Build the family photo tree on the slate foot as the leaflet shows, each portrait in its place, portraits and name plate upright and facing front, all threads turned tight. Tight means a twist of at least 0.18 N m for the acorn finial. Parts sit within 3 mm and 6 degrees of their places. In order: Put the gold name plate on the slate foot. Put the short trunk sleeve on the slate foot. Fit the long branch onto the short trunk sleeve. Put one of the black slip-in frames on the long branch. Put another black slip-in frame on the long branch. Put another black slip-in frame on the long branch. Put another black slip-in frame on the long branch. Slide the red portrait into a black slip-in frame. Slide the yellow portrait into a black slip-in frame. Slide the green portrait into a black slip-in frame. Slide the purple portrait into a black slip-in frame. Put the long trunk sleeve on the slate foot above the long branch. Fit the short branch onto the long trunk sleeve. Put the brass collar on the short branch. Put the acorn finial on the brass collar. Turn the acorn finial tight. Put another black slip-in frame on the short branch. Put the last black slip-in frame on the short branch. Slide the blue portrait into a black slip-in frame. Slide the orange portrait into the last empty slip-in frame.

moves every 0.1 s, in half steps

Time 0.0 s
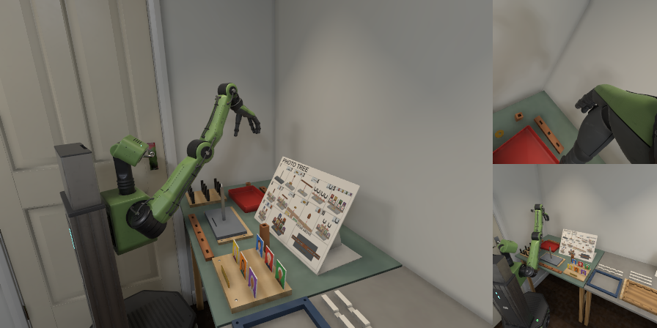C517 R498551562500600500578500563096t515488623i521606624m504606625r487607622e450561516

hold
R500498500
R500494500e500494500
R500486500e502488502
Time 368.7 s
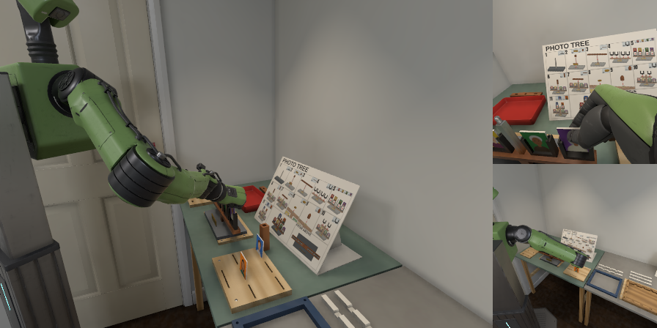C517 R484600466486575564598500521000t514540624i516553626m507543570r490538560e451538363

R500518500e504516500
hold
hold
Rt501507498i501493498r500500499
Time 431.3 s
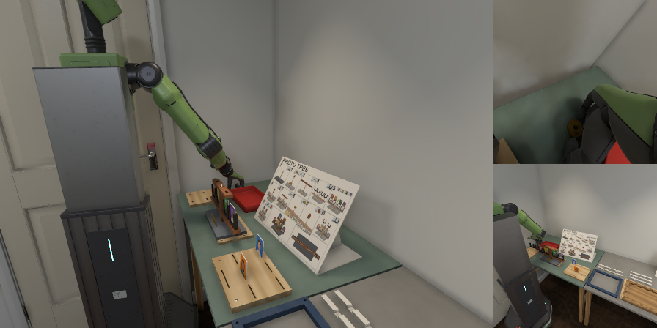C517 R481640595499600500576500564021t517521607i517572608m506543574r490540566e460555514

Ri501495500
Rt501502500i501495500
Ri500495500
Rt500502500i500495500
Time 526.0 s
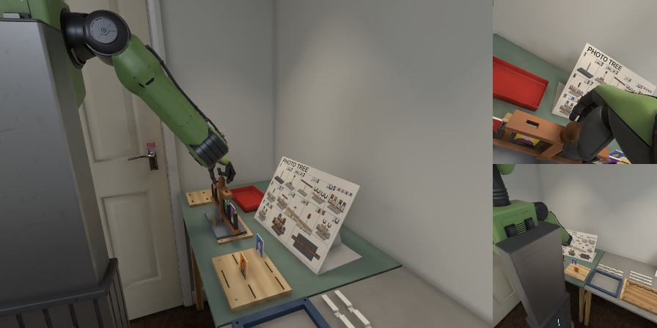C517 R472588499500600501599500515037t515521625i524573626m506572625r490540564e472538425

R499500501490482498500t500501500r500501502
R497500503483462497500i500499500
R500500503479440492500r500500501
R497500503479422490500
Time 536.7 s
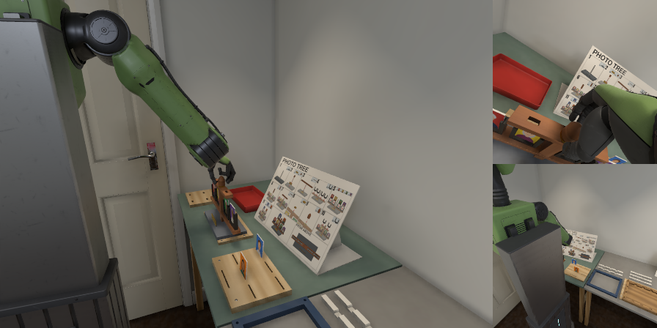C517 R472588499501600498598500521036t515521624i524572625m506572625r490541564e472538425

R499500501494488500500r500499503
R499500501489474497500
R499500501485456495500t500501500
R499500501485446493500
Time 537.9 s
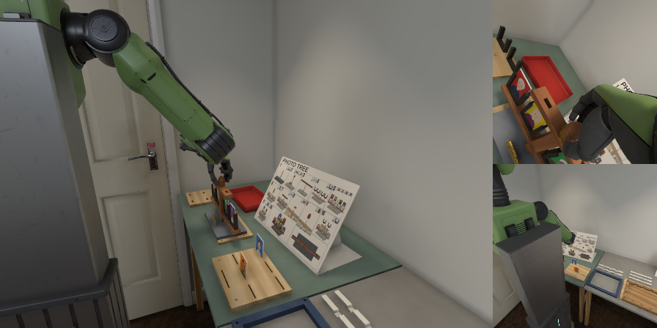C517 R472588499514598486572500570035t515522624i524572625m506572625r490540566e477534420

hold
hold
R499498499t500504500i500496500m500495500
hold
Rt500504500i500496500m500495500
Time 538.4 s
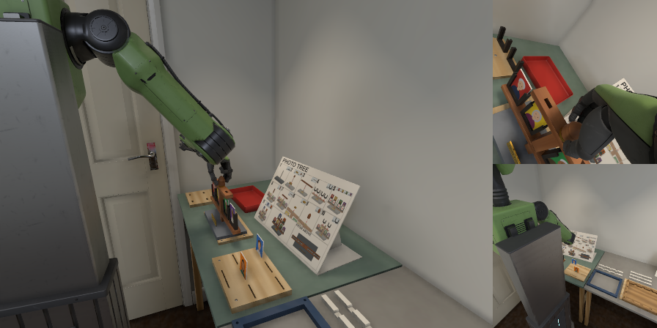C517 R472588499514598486572500570029t515524624i524569625m506568625r490540566e477534420

Rt500503500i500496500m500495500
Rt500503500i500496500m500495500
Rt500503500i500496500m500501500
Rt500499500i500501500m500499499
R500500500500502500500t501511497i499496499m500493497r500500499
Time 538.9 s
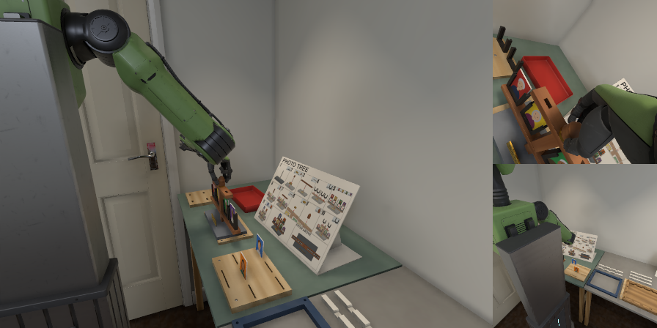C517 R472588499514598486572500570024t515527624i524566625m506566625r490540566e477534420

R500500500501510501500t502521493i498490497m500488495r500500497
R500498500504520504500t502523493i498489497m500488496
R500498500508530506500r500500497
R500498500510538507500r500500497
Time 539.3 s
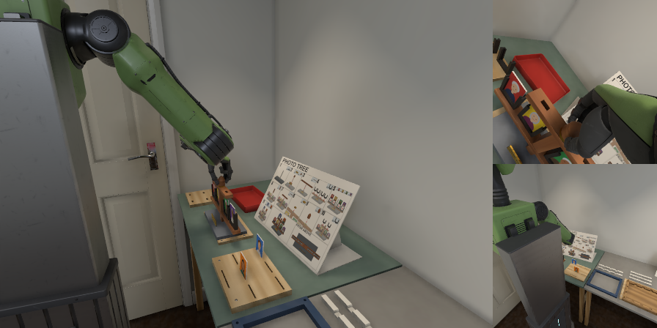C517 R472589499509599487580500559020t515529624i524564625m506564625r490540563e476535422

R501498499511544506500t502523492i498489497m499488495
R501498499511544506500r500500497
R501498499510536504500t502521493i499490497
R501498499508530503500m500489496r500501497
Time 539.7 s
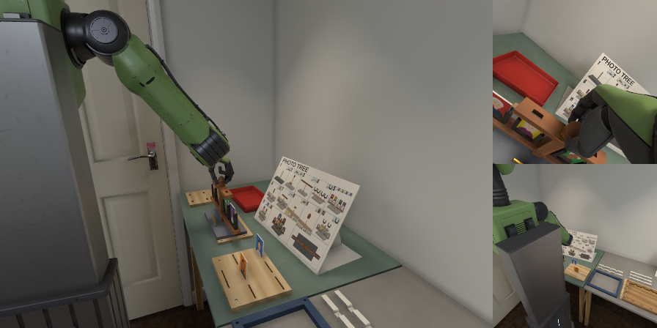C517 R472589499502600493594500533020t515529624i523564625m506564625r490540559e473537424

R501498499507522502500
R500498500507514502500
R500498500503508500500r500501499
Rt504525491i498489496m500487495
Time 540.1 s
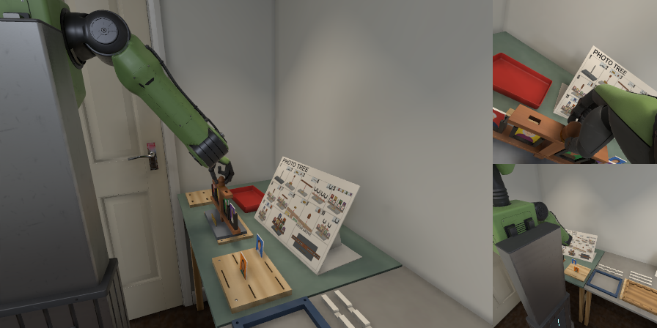C517 R472588499501600497598500521020t515529624i524564625m506564625r490542557e472538425

R500498500500500500500t503522493i498490497m500489496r500501499
Rt504525491i498489496m499488495r499501499
Rt503521493i498491497m499490496
Rt501507498i499497499m500497499r500500501
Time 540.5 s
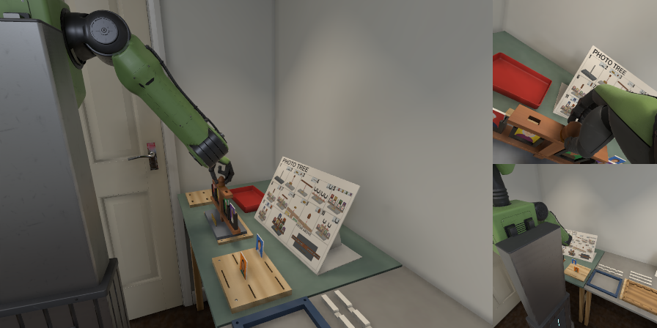C517 R472588499501600497598500521020t515528624i524564625m506564625r489543556e472538425

Rt500499500i500501500m501501500r501499501
Rt500498500i500502500m501502500
Rt500497500i500503500m500503500
Rt500497500i500504500m500504500
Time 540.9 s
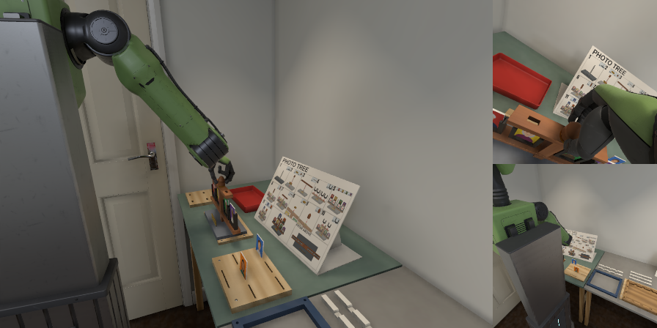C517 R472588499501600497598500521027t515525624i524567625m506567625r490542557e472538425

Rt500495500i500505500m500506500r500499504
Rt500497500i500504500r500499505
Rr500499506
Rr500499505
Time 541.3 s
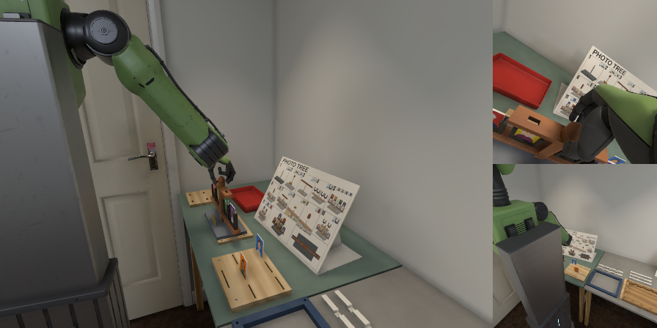C517 R472588499501600497598500521035t515522624i524571625m507572625r490541563e472538425

R499500499500498500500i500501500
R499500501494486500500r500500502
R499500501489472497500
R499500501486458494500
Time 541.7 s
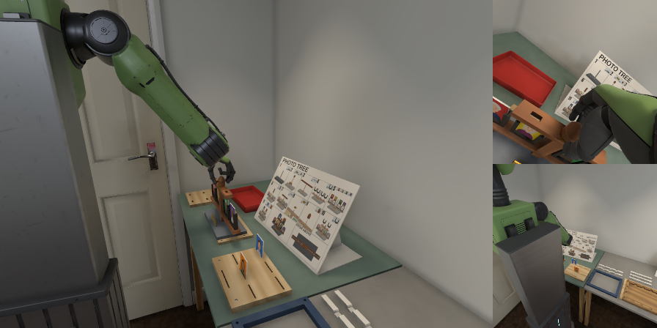C517 R472588499503600492594500535036t515521624i524572625m507572625r490540565e473537425

R499500501486448494500
R497500500487450493500
R497500500490456493500
R496500501493468496500
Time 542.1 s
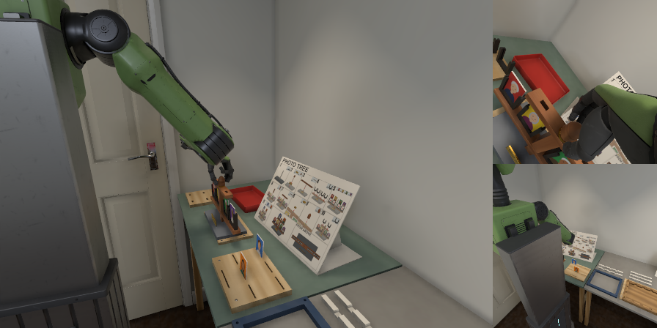C517 R472588499512598486576500565036t515521624i524572625m507572625r490540565e476535421

R497502500496478496500
R499500501
hold
R499500501500500500500
hold
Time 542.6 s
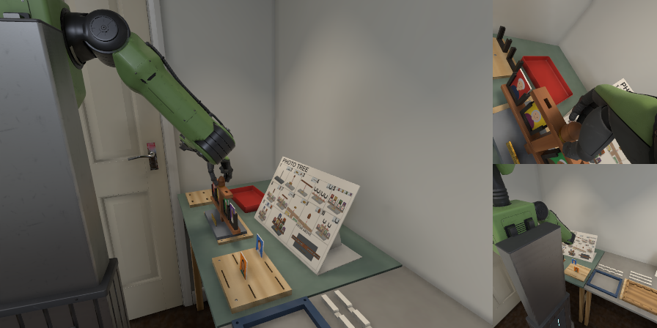C517 R472588500514598486572500570036t515521624i524572625m507572625r490540565e477534421

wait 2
Rt500505500i500496500m500495500
hold
Ri500496500m500495500
Rt500504500i500496500m500495500
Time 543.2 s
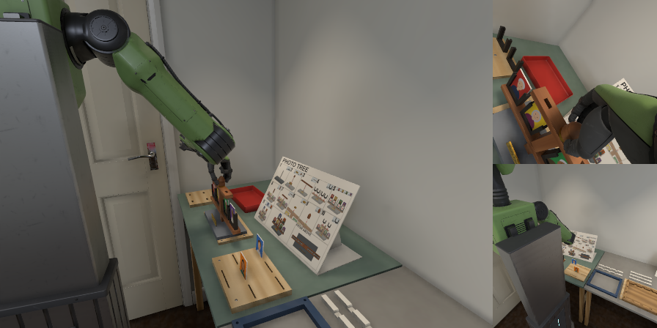C517 R472588500514598486572500570027t515526624i524568625m507567625r490540565e477534421

Ri500496500m500495500
Rt500499500i500496500m499500500
Rt501500500i499500500m500499499
R499500499501502501500t501513497i499495499m500493497r500500499
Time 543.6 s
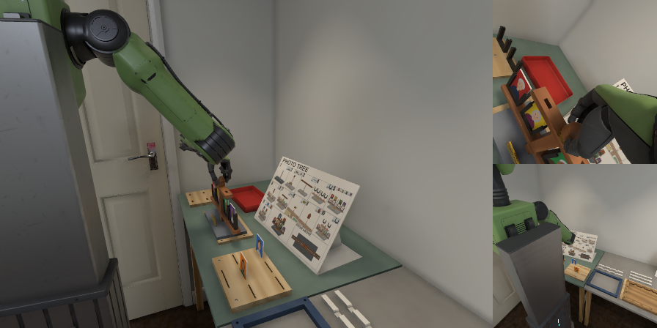C517 R472588500514598486572500570024t515526624i524566625m506566625r490540565e477534421

R499500499503510503500t502523493i498490497m500488496r500500497
R500500500504520504500t502524492i498489496m499487495
R501500499507532504500i498488496m499487495r500500497
R501498499508540506500r500500497
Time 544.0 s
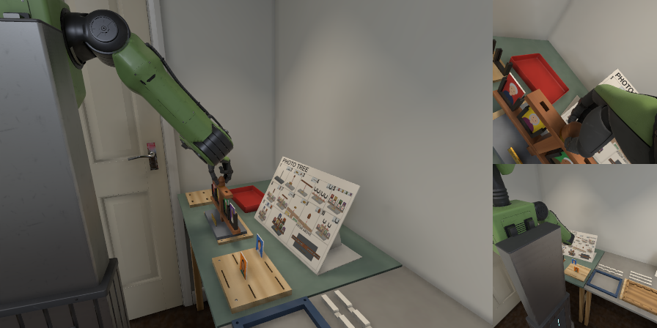C517 R472588500508599488583500556020t515529624i523564625m506564625r490540562e476535422

R501498499511542506500i499489497
R501500499511542506500r500500497
R501500499510536504500
R500500497508530503500i498490497r500501497
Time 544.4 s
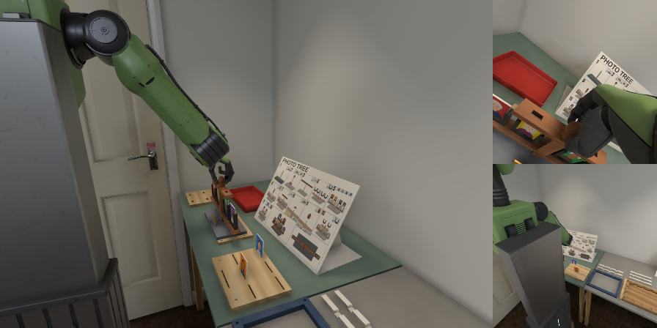C517 R472588500502600494595500531020t514529624i524564625m506564625r491540558e473537424

R500500497507522502500
R501498499506516500500
R500498500503508500500t504522493r499501499
Rt504524492m499487495
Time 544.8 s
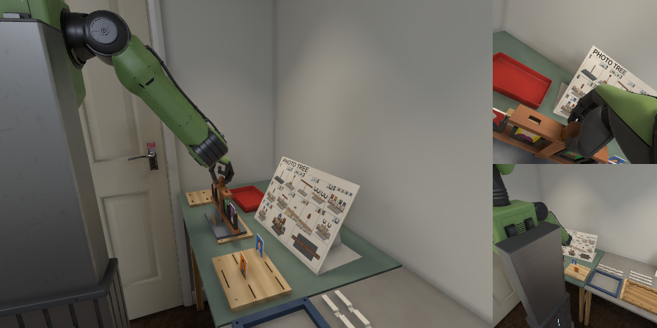C517 R472588500501600497598500521020t514529624i524564625m506564625r490542556e472538425

Rt505527490i497488496m499485494r499501499
Rt505530488i497486495m500484493
Rt504525491i498489496m500488495
Rt501509498i500496499m500496499
Rt500499500i500501500m500501500
Rt500498500i500502500m500502500
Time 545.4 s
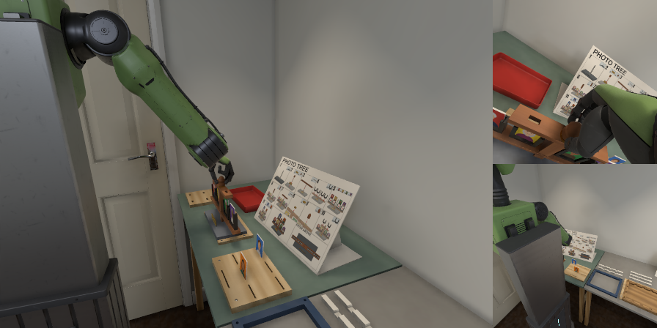C517 R472588500501600497598500521022t514528624i524565625m505565625r489543556e472538425

R499500499t500497500i500503500m500503500
Rt500496500i500504500m500504500
Rt500495500i500506500m500506500r501498505
R500500500r501499505
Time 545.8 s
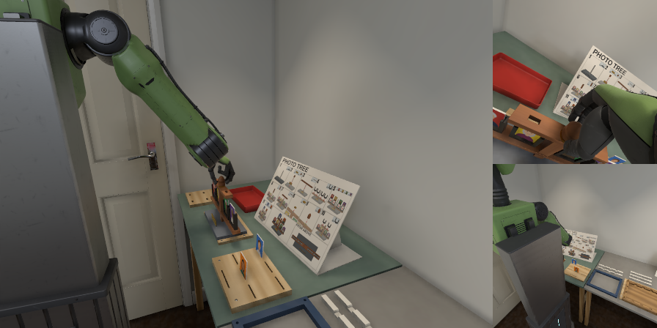C517 R472588499501600497598500521031t514523624i524570625m505570625r490542557e472538425

Rm501503500r500500506
Rt501499500r500499506
R500500500500498500500
R499500501496488498500
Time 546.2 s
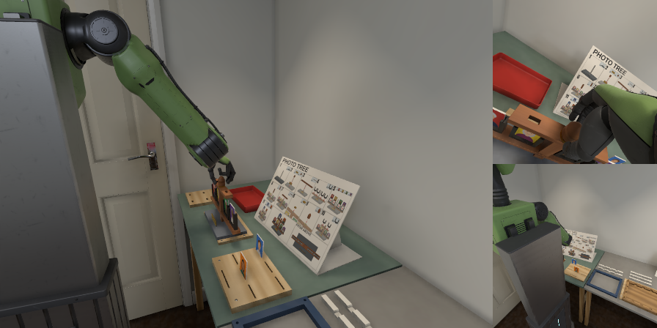C517 R472588499501600497598500521036t515521624i524572625m506572625r490541564e472538425

R499500501490472498500r500500501
R499500501486456494500
R499500501485448493500
R497500500487450493500
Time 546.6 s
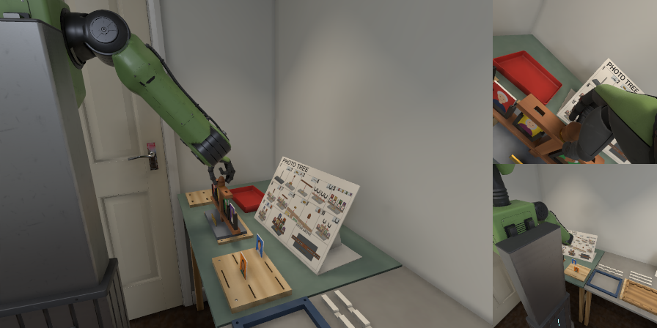C517 R472588500506599489588500548036t515521624i524572625m506572625r490540566e475536423

R496500501492458494500
R496500501493468496500
R497500500496478496500
R499500501499488499500
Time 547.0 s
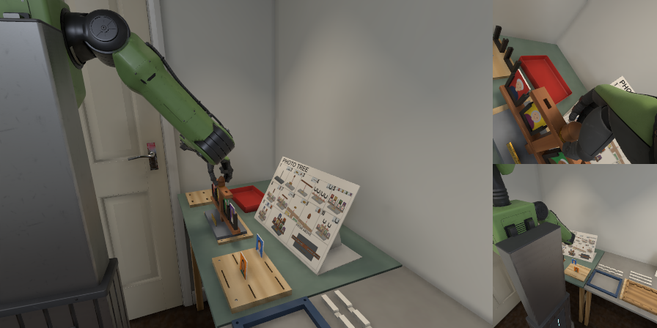C517 R472588500513598486573500569036t515521624i524572625m506572625r490540566e477534421

hold
hold
R499500499
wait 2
Rt500504500i499496500m500495500
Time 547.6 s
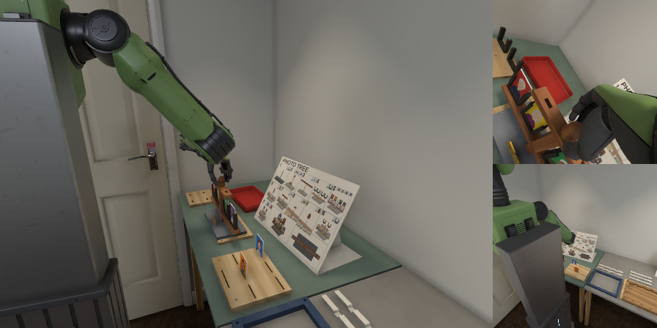C517 R472588499514598486572500570036t515521624i524572625m506572625r490540566e477534420

Rt500505500
Ri500496500m500495500
Rt500504500i500496500m500494500
Rt500504500i500496500m500495500
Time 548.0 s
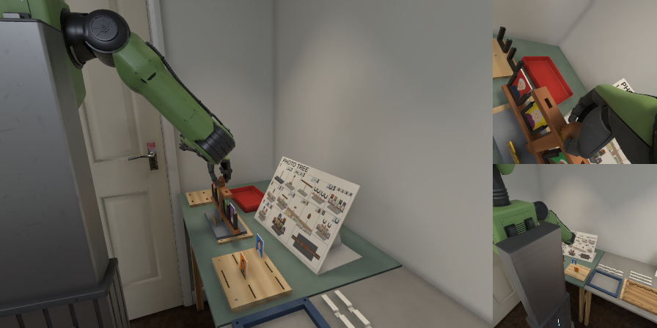C517 R472588499514598486572500570024t515527624i524567625m506566626r490540566e477534420

Ri500496500m500499499
Rt500501500i500499500m500498499
R500500500500502500500t501512497i499495499m500492497r500500499
R500500500501512501500t502524492i498489497m499486495r500500497
R500498500504524504500i498489496
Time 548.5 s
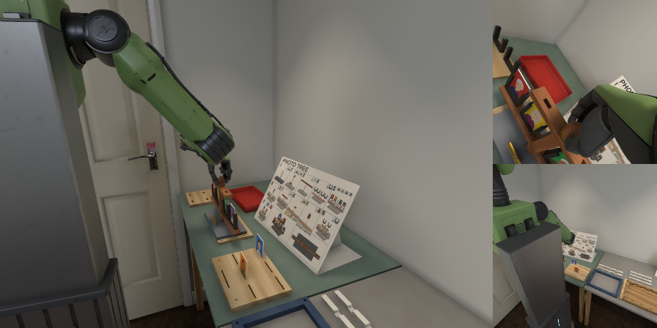C517 R472589499512598486576500565020t515529624i523564625m506564625r490540564e477535421

R501498499508538506500t502523492i499489496m499487495r500500497
R501498499511548506500r500500497
R501498499511546506500t503523492
R501496499510538504500r500500497
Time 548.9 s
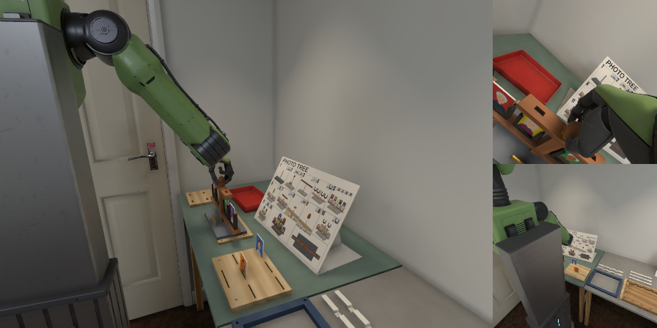C517 R472589499503600491592500539019t514529624i525564625m506564625r490540560e474537424

R501496499508526503500
R500498500507518502500t505526490i497488496m500486494r500501497
R500498500503510500500t506530488i497486495m500485493
Rt506533486i497485495m500483493r500501498
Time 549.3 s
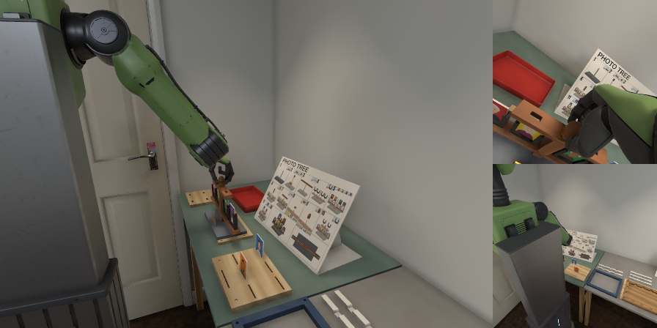C517 R472589499501600494596500528019t514529624i524564625m506563625r490541557e473538425

Rr500501499
Rr500501499
Rt505525491i498488496m499487495
Rt502509498i499496499m499496499
Rt500499500i500501500m500501500r500499501
Rt500498500i500502500m500502500
Rt500498500i500503500m501503500
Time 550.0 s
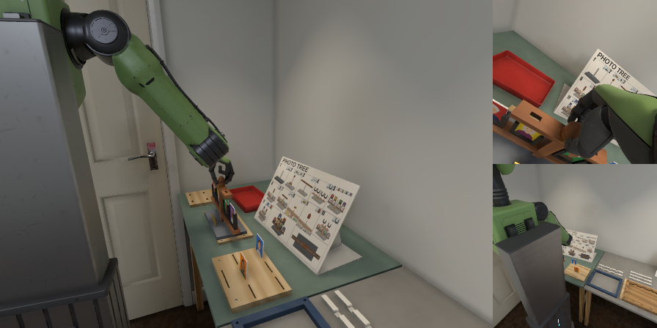C517 R472588499502600494596500528024t514526624i524565625m507565626r490541557e473538425

Rt500497500i500504500m500504500
Rt501494500i500506500m500507500r500499504
R499500499500500500500t501496500r500499506
Ri499503500r500499506
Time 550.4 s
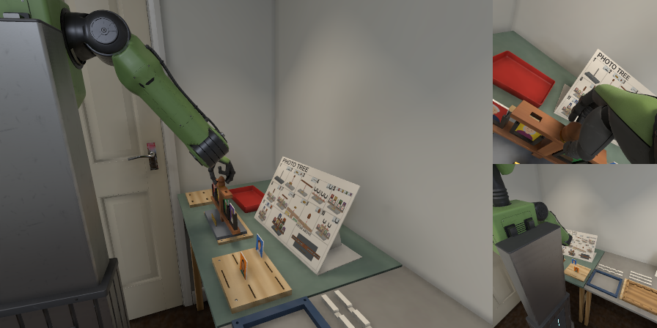C517 R472588500502600494596500528035t514521624i524571625m507572626r490540561e473538425

Rt501500500r500500505
R500500500500498500500
R499500501496486498500
R499500501492472497500r500500501
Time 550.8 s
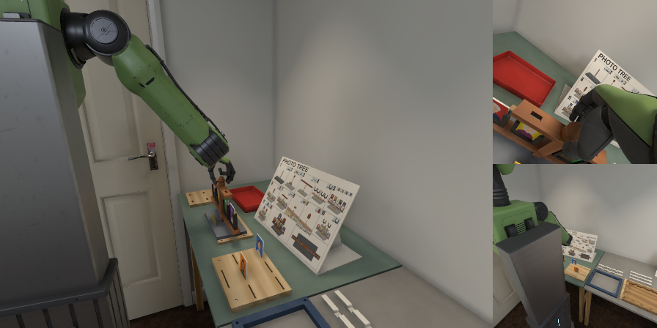C517 R472588499502600494596500529036t515521624i523572625m507573626r490540565e473537424

R499500501489458494500
R499500501487448493500
R496500501487450493500
R496500501490458493500
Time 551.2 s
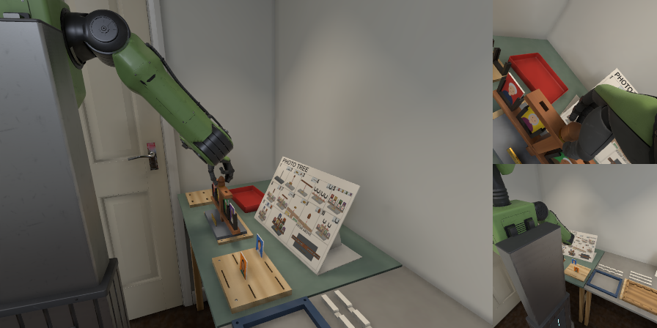C517 R472588500511599486579500562036t515521624i523572625m507573626r490540566e476535422

R497500500494468494500
R497500500497478497500
R497500500499488499500
hold
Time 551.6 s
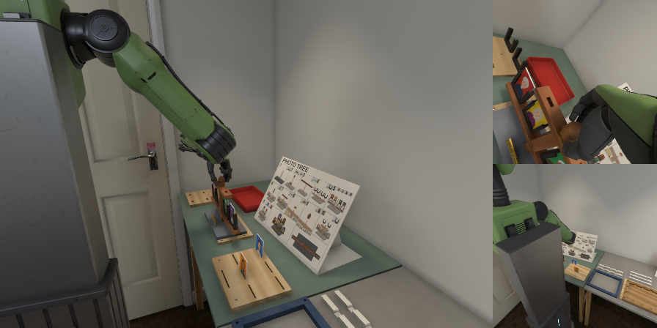C517 R472588499516598486567500575036t515521624i523572625m507573626r490540566e478534420

hold
Rt500504500i500496500m499495499
R501502501t500505500m499494499
Rt500505500i500496500m500494500
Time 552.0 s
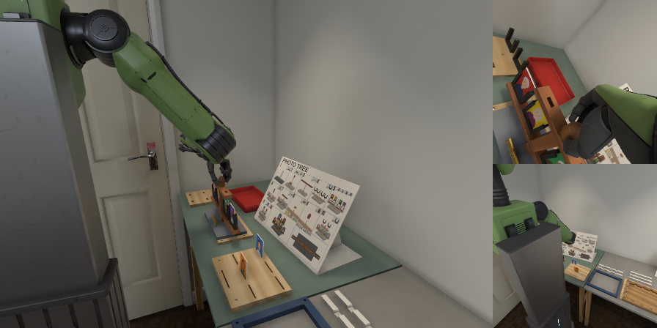C517 R472589500516598486567500575030t515524624i523569625m506569625r490540566e478534420

Rt500504500i500496500m500495500
Rt500501500i500496500m500495500
Rt500499500i500496500m500495500
Ri500495500m500500499
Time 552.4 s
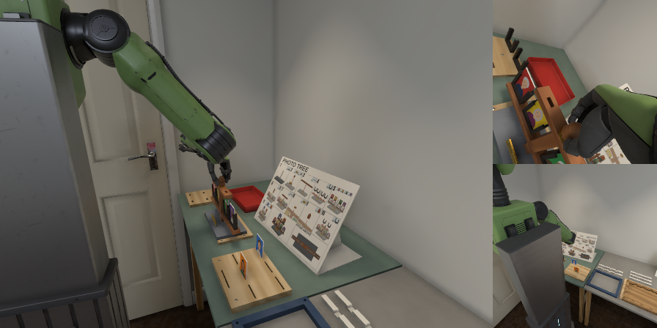C517 R472589500516598486567500575024t515526625i523565625m506564626r490540566e478534420

R500498500500502500500t500507498i500498499m500497498
R499498499501510501500t502521494i499492497m500491496r500500498
R499498499504520504500t502526492i498490496m499488496r500500497
R500498500506532506500t502523493r500500497
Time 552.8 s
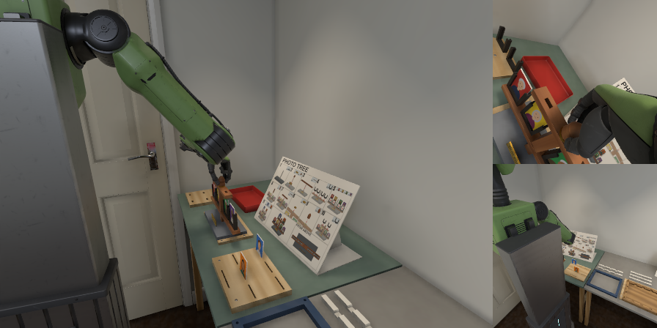C517 R472589500513598486574500567020t514528624i524564625m506563625r490540564e477534420

R501498501508540506500i498489497r500500497
R503498500510542507500t504526491i498488496m500487494r500500497
R501498499511542506500t506529489i498487495m500486493r500500497
R501498499510538504500t507532487i498485495m500484493r500500497
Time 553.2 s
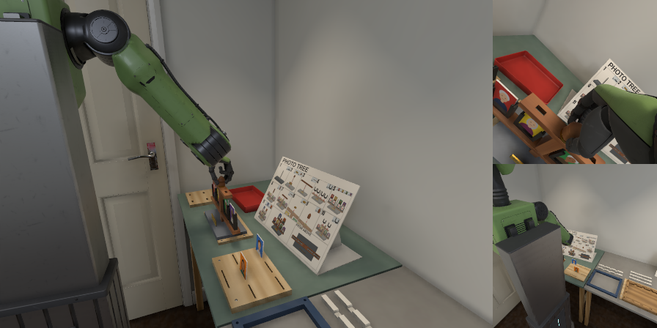C517 R472589500504599491591500542019t512528624i524562625m506563625r490540560e474536423

R501498499508530503500r500501497
R499496499507522502500t508532487i497486495
R499498499504516502500r500501498
R500498500
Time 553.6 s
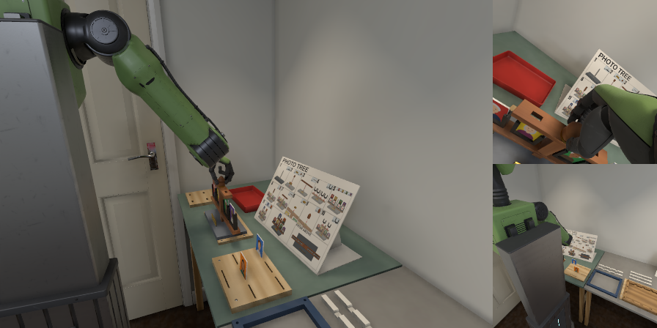C517 R472589500502600494596500529019t512529624i524562625m506563625r490541557e473537425

hold
Rt509532487r500501499
hold
Rt508525492i498489496m500488495
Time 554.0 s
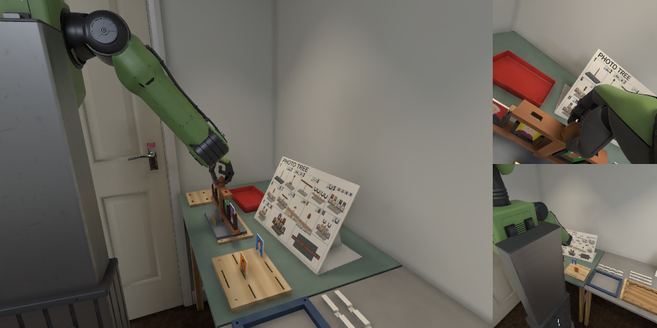C517 R472589500502600494596500528019t512529624i524562625m506563625r490542556e473538425

Rt502509498i499496499m500496499
Rt500499500i500501500m500501500r500499501
Rt500498500i500502500m500502500
Rt500498500i500503500m500503500
Rt500497500i500504500m500504500
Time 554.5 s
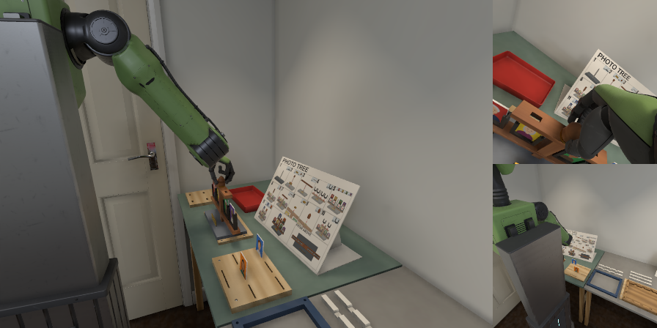C517 R472588500502600495596500528026t512525624i524566625m506566625r490542557e473537425

Rt502494500i500507500m500507500r500499504
Rt502496500r500499505
Rt502498500r500499506
Rr500500505
